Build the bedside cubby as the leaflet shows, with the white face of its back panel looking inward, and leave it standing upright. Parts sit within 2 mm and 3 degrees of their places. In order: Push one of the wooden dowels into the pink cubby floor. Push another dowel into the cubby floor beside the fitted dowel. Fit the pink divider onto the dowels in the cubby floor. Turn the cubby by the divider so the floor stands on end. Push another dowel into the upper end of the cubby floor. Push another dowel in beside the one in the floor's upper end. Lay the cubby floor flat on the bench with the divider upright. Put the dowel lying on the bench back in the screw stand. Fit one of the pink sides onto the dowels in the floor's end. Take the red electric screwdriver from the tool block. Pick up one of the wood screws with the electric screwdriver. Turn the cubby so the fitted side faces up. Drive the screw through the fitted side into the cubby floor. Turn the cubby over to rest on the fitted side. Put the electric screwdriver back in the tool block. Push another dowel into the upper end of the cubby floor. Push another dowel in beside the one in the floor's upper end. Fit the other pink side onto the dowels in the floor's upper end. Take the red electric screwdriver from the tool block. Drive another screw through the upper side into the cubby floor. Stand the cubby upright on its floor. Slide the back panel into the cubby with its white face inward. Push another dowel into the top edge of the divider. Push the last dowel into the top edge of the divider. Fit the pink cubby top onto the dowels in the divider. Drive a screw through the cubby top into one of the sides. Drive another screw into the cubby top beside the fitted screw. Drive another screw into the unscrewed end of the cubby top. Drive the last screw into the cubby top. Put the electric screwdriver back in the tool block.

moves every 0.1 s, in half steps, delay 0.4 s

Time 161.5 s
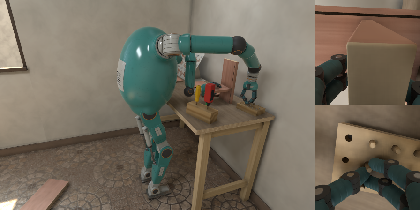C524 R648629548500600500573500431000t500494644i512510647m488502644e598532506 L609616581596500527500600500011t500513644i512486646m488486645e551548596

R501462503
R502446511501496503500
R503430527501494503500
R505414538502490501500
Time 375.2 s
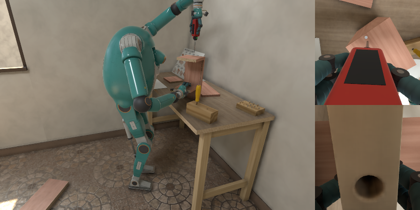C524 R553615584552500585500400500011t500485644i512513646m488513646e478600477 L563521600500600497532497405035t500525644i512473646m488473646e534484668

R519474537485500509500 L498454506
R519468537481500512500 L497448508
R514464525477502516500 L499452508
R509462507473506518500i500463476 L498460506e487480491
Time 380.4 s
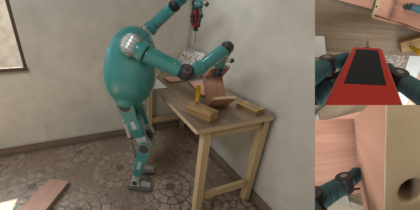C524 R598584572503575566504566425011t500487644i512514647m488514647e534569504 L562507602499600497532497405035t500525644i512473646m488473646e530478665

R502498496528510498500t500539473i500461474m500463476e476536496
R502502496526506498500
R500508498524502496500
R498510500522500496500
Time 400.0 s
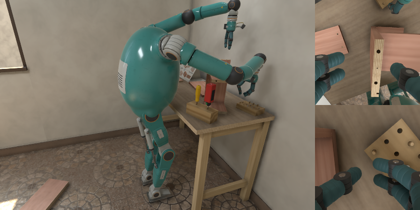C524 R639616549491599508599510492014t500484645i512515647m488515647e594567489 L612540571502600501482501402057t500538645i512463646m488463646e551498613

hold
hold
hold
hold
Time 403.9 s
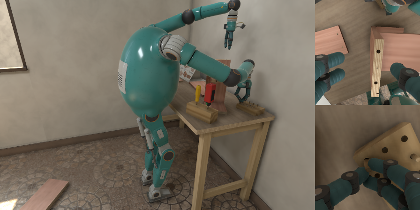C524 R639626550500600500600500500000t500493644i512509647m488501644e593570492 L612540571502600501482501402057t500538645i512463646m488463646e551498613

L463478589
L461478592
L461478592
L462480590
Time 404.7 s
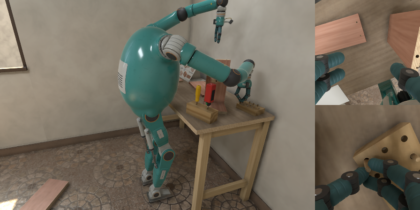C524 R639626550500600500600500500000t500493644i512509647m488501644e593570492 L598532604502600500482501402057t500538645i512463646m488463646e540493645

L485492535500500500500
L492496518
L498498506
hold
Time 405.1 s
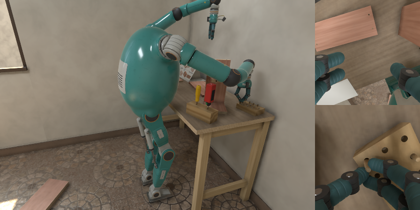C524 R639626550500600500600500500000t500493644i512509647m488501644e593570492 L593529616502600501482501402057t500538645i512463646m488463646e533493656

Rt500511495i500485493
hold
hold
R498480499
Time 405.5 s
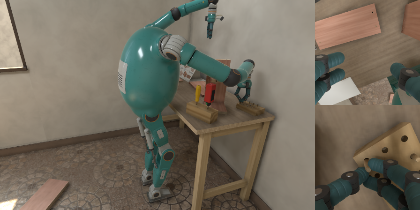C524 R639626550500600500600500500000t500493644i512509647m488501644e593570492 L593528618502600500482501402057t500538645i512463646m488463646e532493658

R498458499500498500500
R496434505503488499500
R490418509503476499500e515462489
R486402514503468497500e521446487
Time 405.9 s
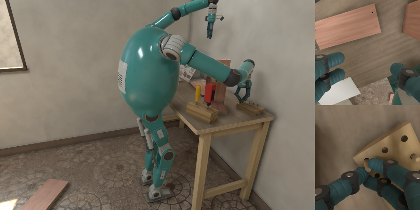C524 R639625550499600500600501500000t500493645i512509647m488501644e593570492 L593528618502600501482501402057t500538645i512463646m488463646e532493657

R484392513505464498500e521428485
R481388514505462498500e521414485
R481388514505460498500e519406486
R479392515504460500500e515406489
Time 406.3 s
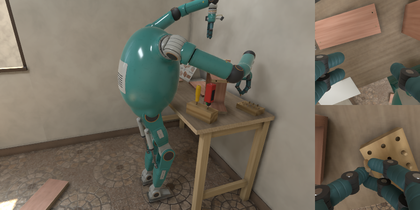C524 R637607552501600502599499516000t500493645i512509647m488501644e596562490 L593528618502600501482501402057t500538645i512463646m488463646e532493658

R477390514505460498500e509414495
R472390514506458496500e503418497
R467392517506456496500e499414497
R457404519505454498500e497426501
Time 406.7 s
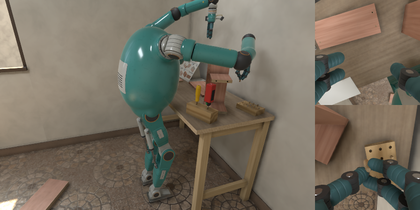C524 R633582556502600506590495544000t500493645i512509647m488501644e600542486 L593529618502600501482501402057t500538645i512463646m488463646e532493658

R452414521505452498500e493436501
R448440522505456498500e495456502
R447466519503462497500
R455488514501470498500
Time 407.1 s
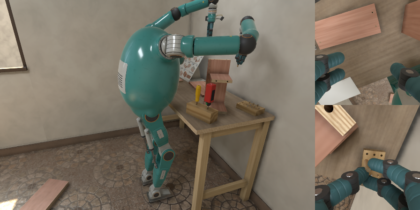C524 R626559559502599511570490571000t500493645i512509647m488501644e600524486 L593528618502600501482501402057t500538645i512463646m488463646e532493658

R465492511500478500500
R480498507500488500500
hold
hold
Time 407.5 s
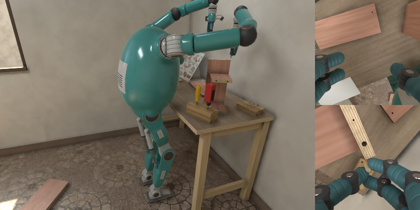C524 R614550564501599514544487589000t500493645i512509647m488501644e600518487 L593528618502600501482501402057t500538645i512463646m488463646e532493658

hold
hold
R499512508499500497500
R498522514495500496500
R498518510495500496500
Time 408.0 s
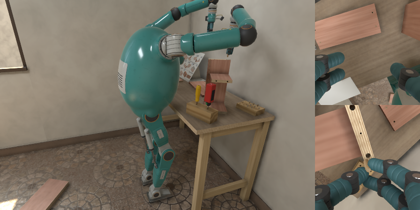C524 R612550564500599514541487590000t500493645i512509647m488501644e600518487 L593528618502600501482501402057t500538645i512463646m488463646e532493658

hold
R500500500
hold
hold
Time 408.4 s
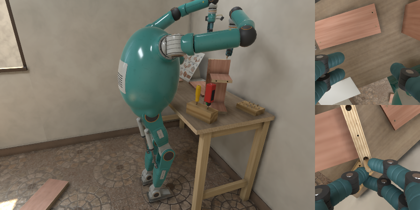C524 R612553566503599512541488591000t500493645i512509647m488501644e600519489 L593528618502600500482501402057t500538645i512463646m488463646e532493658

hold
Ri500484492
R500502500498500499500
R498504499
hold
R500502500
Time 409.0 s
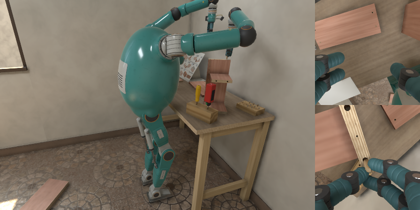C524 R612553566503599512541488590000t500493645i512509647m488501644e600519489 L593528618502600501482501402057t500538645i512463646m488463646e532493658

R502502501
R502504501
hold
R500502500
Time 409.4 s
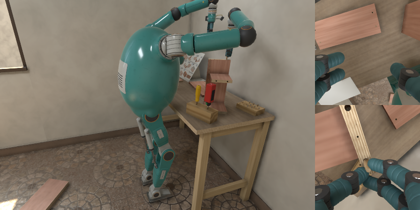C524 R612554566503599511541489591000t500493645i512508646m488500644e600519489 L593528618502600501482501402057t500538645i512463646m488463646e532493658

R498502499
R500504500
hold
R500502500
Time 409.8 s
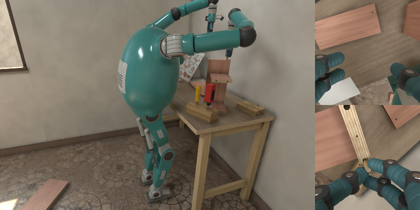C524 R612554566503599511541489591000t500493645i512508646m488500644e600520489 L593528618502600501482501402057t500538645i512463646m488463646e532493658

R500502500
R500504500
hold
R500504500
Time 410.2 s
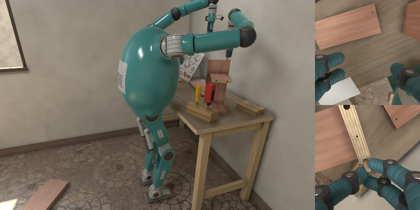C524 R612555566503599511541489591000t500493645i512508646m488500644e600520489 L593528618502600501482501402057t500538645i512463646m488463646e532493658

hold
R500506500
hold
R500500500
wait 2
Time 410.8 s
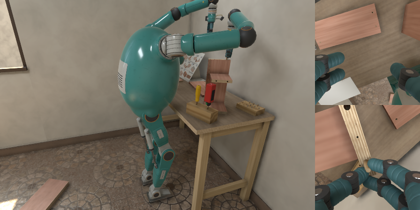C524 R612555566503599511541489591000t500493645i512508646m488500644e600520489 L592528618502600501482501402057t500538645i512463646m488463646e532493658

hold
hold
hold
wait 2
R500502500
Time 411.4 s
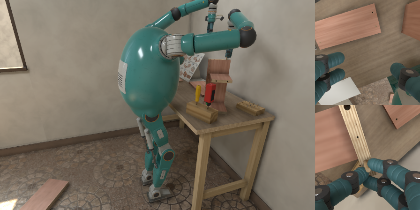C524 R612555566503599511541489591000t500493645i512508646m488500644e600520489 L592528618502600501482501402057t500538645i512463646m488463646e532493658

R500504500
hold
R502504501
R502506501
hold
R500500500
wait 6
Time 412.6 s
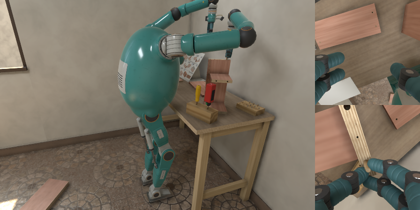C524 R612555566503599511541489591000t500493645i512508646m488500644e600520489 L593528618502600501482501402057t500538645i512463646m488463646e532493658

R500502500
hold
R500504500
hold
R500506500
hold
R500500500
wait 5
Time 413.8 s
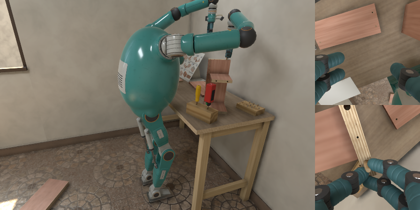C524 R612555566503599511541489591000t500493645i512508646m488500644e600520489 L593528618502600501482501402057t500538645i512463646m488463646e532493658

hold
R502502501
R503502499502500501500
R503504499
hold
R500506500
hold
R502500501
